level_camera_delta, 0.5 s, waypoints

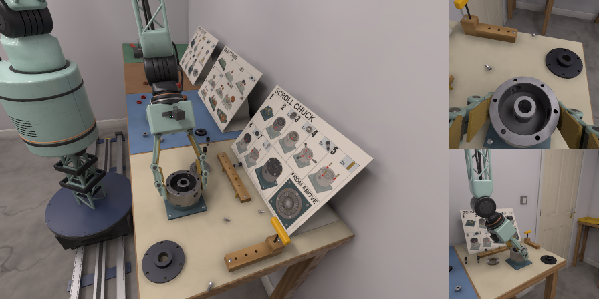R -75 493 431, 24 80 -54, -92 1 -40, 99. Base. Camera 1419, 6 62 78, 100 -9 0

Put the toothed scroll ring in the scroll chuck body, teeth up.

R500503500500500500519 B500500500
